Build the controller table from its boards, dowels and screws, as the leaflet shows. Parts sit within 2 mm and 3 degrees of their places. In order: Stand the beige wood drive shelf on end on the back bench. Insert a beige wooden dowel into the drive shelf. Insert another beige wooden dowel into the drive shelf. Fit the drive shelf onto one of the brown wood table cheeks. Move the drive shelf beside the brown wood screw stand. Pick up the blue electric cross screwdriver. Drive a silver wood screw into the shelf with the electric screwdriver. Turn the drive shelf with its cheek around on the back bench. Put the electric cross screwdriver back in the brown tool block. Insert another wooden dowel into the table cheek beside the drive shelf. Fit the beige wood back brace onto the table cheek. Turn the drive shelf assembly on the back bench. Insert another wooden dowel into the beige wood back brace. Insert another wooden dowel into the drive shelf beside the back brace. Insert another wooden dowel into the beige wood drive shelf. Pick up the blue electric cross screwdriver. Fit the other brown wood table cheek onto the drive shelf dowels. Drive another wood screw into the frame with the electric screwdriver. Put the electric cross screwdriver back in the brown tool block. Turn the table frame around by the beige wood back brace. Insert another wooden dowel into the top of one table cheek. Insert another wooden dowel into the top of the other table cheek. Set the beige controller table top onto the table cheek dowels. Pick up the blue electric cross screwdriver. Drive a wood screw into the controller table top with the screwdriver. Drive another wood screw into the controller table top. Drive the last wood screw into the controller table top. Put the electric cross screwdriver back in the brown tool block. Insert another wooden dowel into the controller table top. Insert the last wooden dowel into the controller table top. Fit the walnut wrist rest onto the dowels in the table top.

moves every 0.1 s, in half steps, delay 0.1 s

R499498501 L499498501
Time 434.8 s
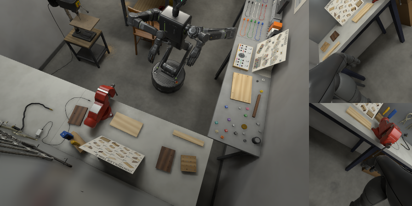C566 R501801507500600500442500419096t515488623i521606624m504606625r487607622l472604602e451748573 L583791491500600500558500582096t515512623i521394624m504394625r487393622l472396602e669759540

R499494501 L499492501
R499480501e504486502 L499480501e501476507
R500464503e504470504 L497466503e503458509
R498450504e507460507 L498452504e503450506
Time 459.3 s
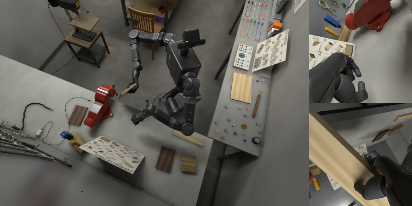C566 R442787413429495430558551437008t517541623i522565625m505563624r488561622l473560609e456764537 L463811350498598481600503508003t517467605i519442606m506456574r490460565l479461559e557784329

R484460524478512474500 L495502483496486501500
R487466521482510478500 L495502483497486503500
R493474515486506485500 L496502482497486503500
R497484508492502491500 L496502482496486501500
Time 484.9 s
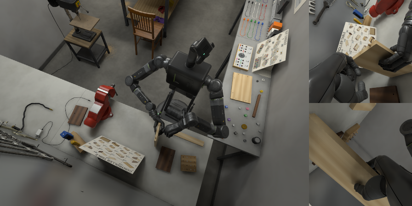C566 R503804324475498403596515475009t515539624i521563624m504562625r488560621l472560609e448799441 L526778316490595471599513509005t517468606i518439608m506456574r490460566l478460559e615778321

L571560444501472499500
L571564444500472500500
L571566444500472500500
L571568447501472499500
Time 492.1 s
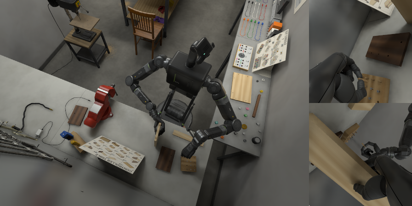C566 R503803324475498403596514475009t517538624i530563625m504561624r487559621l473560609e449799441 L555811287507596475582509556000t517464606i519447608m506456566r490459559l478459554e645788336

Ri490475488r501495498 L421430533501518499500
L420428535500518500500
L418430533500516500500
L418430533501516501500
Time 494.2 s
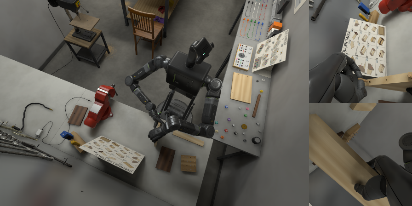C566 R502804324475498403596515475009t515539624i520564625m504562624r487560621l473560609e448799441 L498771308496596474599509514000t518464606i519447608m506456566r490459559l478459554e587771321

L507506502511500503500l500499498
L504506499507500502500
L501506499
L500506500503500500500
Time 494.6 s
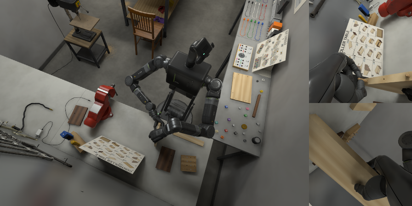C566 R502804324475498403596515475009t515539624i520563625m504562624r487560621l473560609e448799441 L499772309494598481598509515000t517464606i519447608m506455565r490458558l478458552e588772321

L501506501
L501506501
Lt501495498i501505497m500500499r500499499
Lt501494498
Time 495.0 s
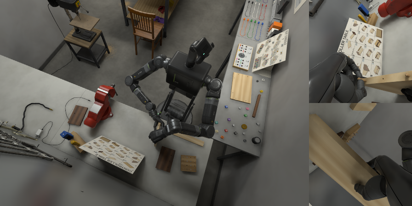C566 R502804324475498403596515475009t515539624i520564625m504562624r487560621l473560609e448799441 L499773309494598482598509515000t517463606i519447608m506455564r490458558l478458552e589773322

Li501506497r500499499l500500499
Lt501492497i501507496
Lt502490495i502509494
L501500501t503482490i504516489m500500501r500501501l501500501
Lt504475483i505522482
L501498501m500500499r500500499l501500500
Rt509539477r500496498l500501500 L501500501i506523481l500500499
L501508501t504477483i505522482e507500499
L501516501t503480487i504519486m500499499r500499499
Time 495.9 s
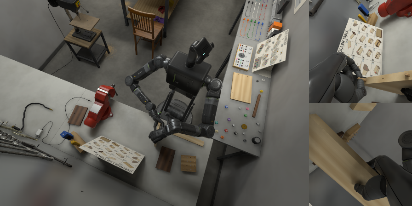C566 R502804324474498403596515475009t515539624i520564625m504562624r487560621l473560609e448799441 L499773309494598482598509515000t517462606i519447608m506455563r490457556l478458551e589773322

L503524500t504479485i505521484
L503530500t504477483i505522481
L503534500t505476482i506523480
L503534500
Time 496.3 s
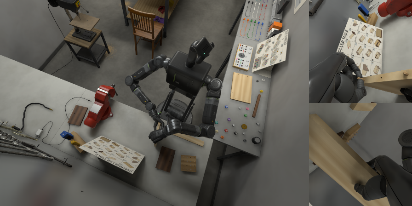C566 R502804324474498403596515474009t515539624i520564625m504562624r487560621l473561609e449799441 L499775309493598482598510515000t517462606i519447608m506454562r490457556l478458551e590774322

L503526500t504476483i506524481
L501514501
L500506500
L500500500t503480487i504520486
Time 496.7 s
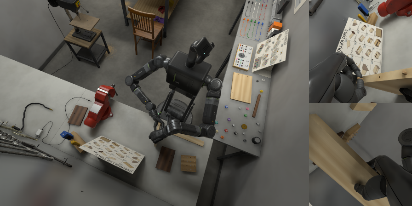C566 R502804324474498403596515474009t515539624i520564625m504562624r487560621l473561609e449799441 L499776309493598482598510515000t517462605i519447608m506454562r490457556l478458551e590775322

L501498501t501492495i502508495
Lt500500499i500500499
Lt500501499i499499499
Lt500502500i498498500
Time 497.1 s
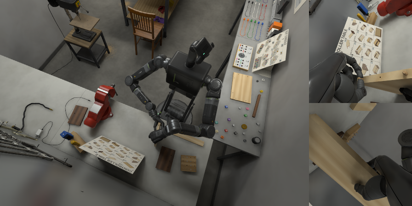C566 R502804324475498403596515475009t515539624i520564625m504562624r487560621l473561609e449799441 L499776309494598483598509515000t517463606i521447608m506454562r490457556l478458551e590774322

Rr501497499l500499500 Lt500502500i499497500
Lt500504501i499496500
Lt500504500
Lt500502500i499496500m500501503r500502502l500501502
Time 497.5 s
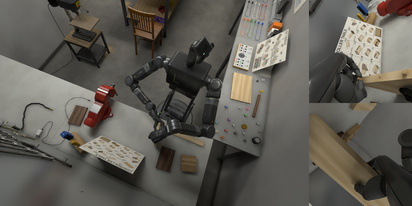C566 R502804324475498403596515475009t515539624i520564625m504562624r487560621l472560609e449799441 L499776309494598483598509515002t517466606i518443608m506454562r490457556l478458551e590774322

Rl500501500 Lt501499500m500501506r500501504l500501503
Lm500500507r500502507l501503504
L503490500m500500506l501501505
L504482502m500499503r500500503
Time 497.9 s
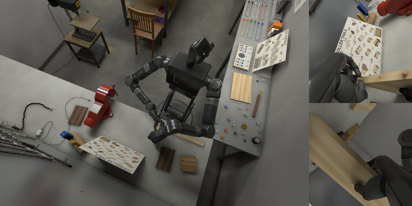C566 R502804324475498403596515475009t515539624i520564625m504562624r487560621l472561609e449799441 L499776309494598482598509515004t518467606i518439608m506456568r490458560l478460554e590774322

L504478502m500500502r500500502l500500503
L504480502m500500502r500500502
Ll500500502
L503494500m500500502r500500502
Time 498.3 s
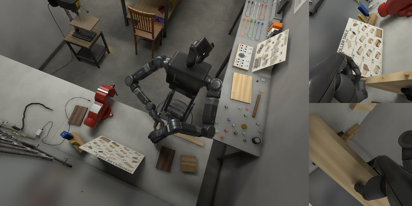C566 R502804324475498403596515475009t515539624i520564625m504562624r487560621l472561609e449799441 L500773309494598483598509515004t518467606i518439608m506455571r490459564l478461558e589772321

Lr500501501
Lt500496501i501505500m500501502r500501501
hold
Li501505500
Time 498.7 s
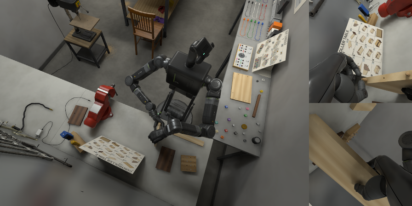C566 R502804324475498403596515475009t515539624i520564625m504562624r487560621l472561609e449799441 L500772308494598483598509515001t518465606i518441608m506456574r490460566l478461559e589772321

Li500505500
Lt499499500i500505500
Lt499498500i500504500
Lt500496500
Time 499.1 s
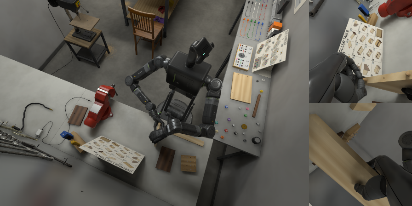C566 R502804324475498403596515475009t515539624i520564625m504562624r487560621l472561609e449799441 L500772308494598482598509515000t517462607i519447608m506457574r490460566l478461559e589772321

Lt500495499
Lt501498498i501503498
Lt501490493i502511493m500500498r500500498l501500498
L503502503t503482487i504519486m500500497r500500497
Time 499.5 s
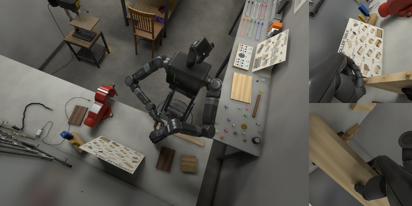C566 R502804324475498403596515475009t515539624i520564625m504562624r487560621l472561609e449799441 L500772308494598482598509515000t517460606i519448608m506457574r490460566l478461559e589772321

L503510503t504476481i505522481m500500497r500500497l501500497
L503518500t505476481m500500497r500500497
L503526500m500500497r500500497l500500498
L504536499m500500497r500500497l500500498
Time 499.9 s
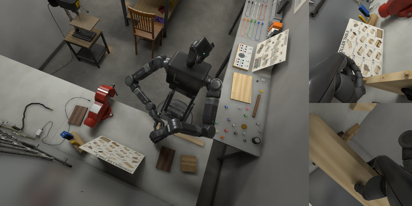C566 R502804324474498403596515474009t515539624i520564625m504562624r487560621l472561609e449799441 L500773309493598482598510515000t517459605i520450607m507456570r490460562l479461556e590773321

L503546497m500500497r500500497l500499498
L501552499t505476482m500500497r500500497l501499498
L501554499i505522483m500500497r500499497l500499498
L503554497t505477483m500500497l500499498
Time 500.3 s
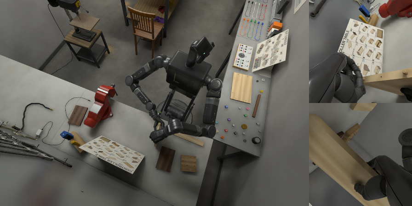C566 R502804324474498403596515474009t515539624i520564625m504562624r487560621l472561609e449799441 L500775309491598482598512515000t517459605i520449606m507456566r491460559l479460553e591774322

hold
Lt505477484m500499498r499499499l500499499
Ll500499499
Lm500499499r499499499
L501548499r500498499
L501536499
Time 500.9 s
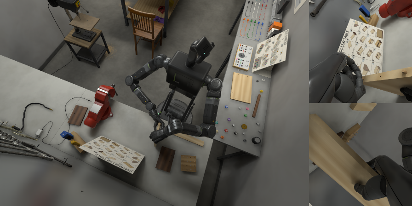C566 R503804324474498403596515474009t515539624i520564625m504562624r487560621l472561609e449799441 L500775309491598482598512515000t517458604i520448605m507455563r490458556l478458551e591775322

L500524500
L499512499
L500500500i505522484
L500482500t504483488i504516488m500500502r500501502l501501501
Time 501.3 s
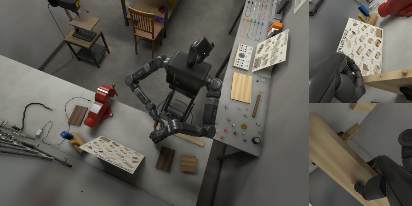C566 R502804324474498403596515475009t515539624i520564625m504562624r487560621l472561609e449799441 L500775309493598483598510515000t517459605i520449606m507455563r490457556l478458551e591774322

L507470499501502499500t502496496i501503496m500503504r500502506l501501503
L533480499504508502500t501507500i499491500m500501509l501503506
L564506497507512502500t500508501i498490501m500500506r500501507l501502506
L584536495508512500500m500499506l500501504
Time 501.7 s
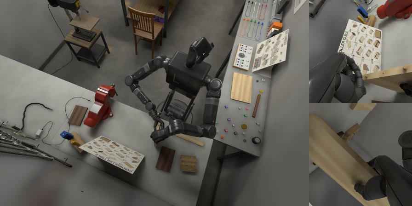C566 R502804324475498403596514475009t515539624i520564625m504562624r487560621l472561609e449799441 L504772308493599485599509512000t518462605i519445606m507457569r490459561l479460556e591772321

L588554494508510500500t500504501i499496501m500500502r500501503
L586564495507510499500m499500502l500500502
L585568494507510499500m499500502r500500501
L582568494507508499500
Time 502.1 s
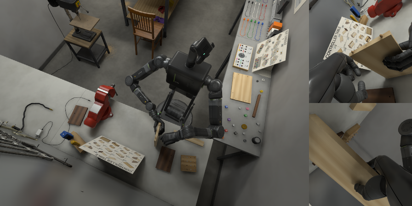C566 R503804324475498403596515475009t515539624i520564625m504562624r487560621l472561609e449799441 L522783307492599490600509505004t518467606i518439608m506456573r490460566l479461559e609781322

L582568494506508497500m500500501
L581568492506508497500
L581570492506510497500
L581570492506510497500
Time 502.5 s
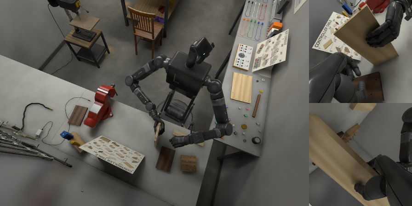C566 R503804324475498403596515475009t515539624i520564625m504562624r487560621l472561609e448799441 L539798306492600495600508499005t518467606i518439608m506457574r490460566l479461560e628788328

L581570495504510496500
L581570495506510494500
L581570495507510496500
L575566498506508497500
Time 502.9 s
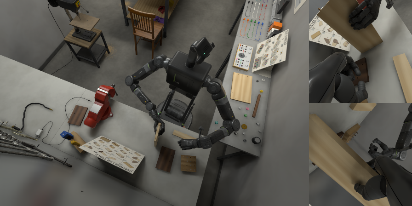C566 R503804324475498403596515475009t515539624i520564625m504562624r487560621l472561609e448799441 L556813305495600500600505492005t518467606i518439608m506457574r490460566l479461560e644790336

L569562500504508496500
L552548503504508496500
L535532502503506497500
L518516502
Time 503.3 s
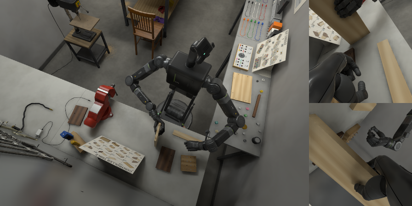C566 R503804324475498403596515475009t515539624i520564625m504562624r487560621l472561609e448799441 L570825305497600504599504486005t518467606i518439608m506457574r490460566l479461560e654789343

hold
hold
hold
R498486504t510539477m500493497r500497499l500499500 L499498501
R498466504500502497500
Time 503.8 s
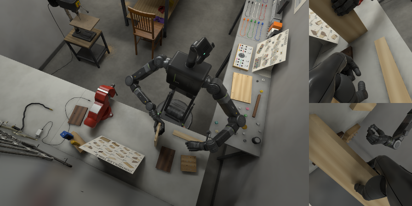C566 R503804324475498403596515475009t515539624i520564625m504562624r487560621l472561609e449799441 L571827305497600504599504486005t518467606i518439608m506457574r490460566l479461560e655789344

R500450503500502486500
R498448504502500473500t505537478i500472487r500499500l500501500
R497454506502500465500t502536479m500494498r501497499
R496464507502502462500
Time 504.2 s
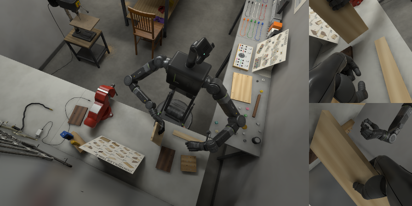C566 R503796324474502404596506474008t520541624i520565625m504562624r487558620l472560609e446796440 L571827305497600504599503486005t518467606i518439608m506457574r490460566l479461560e655789344

R496472507504502460500
R493474507504502460500
R491478508504500460500
R490480510503500459500t501536479r500496499l500499500
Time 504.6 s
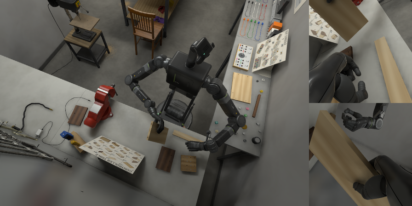C566 R502791325475513404594480472008t519540624i520565625m504562624r488558620l472561609e448798442 L571827305497600504599503486005t518467606i518439608m506457574r490460566l479461560e655789344

R487482510504502460500
R487484512504500460500
R485486514504500460500
R484488512504500460500t501536478r500498499l500501500
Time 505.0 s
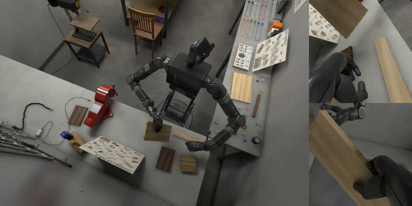C566 R500788327480523405584455471008t519540624i520565625m504562624r488558621l472560609e451802446 L571827305497600504599503486005t518467606i518439608m506457574r490460566l479461560e655789344

R484488512504502460500
R484490512504502460500
R483492514504500458500t501536479i500473488r501495498l501499500
R483492514503500459500
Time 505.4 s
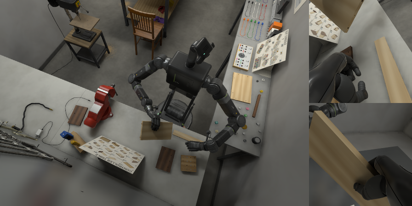C566 R497787329487532406568434468008t517540624i520564625m504562625r487559621l472561609e454806450 L571827305497600504599503486005t518467606i518439608m506457574r490460566l479461560e655789344

R483494514504500460500
R483494514504500460500i504472487r501494498
R480496514504500460500
R480498514504500460500
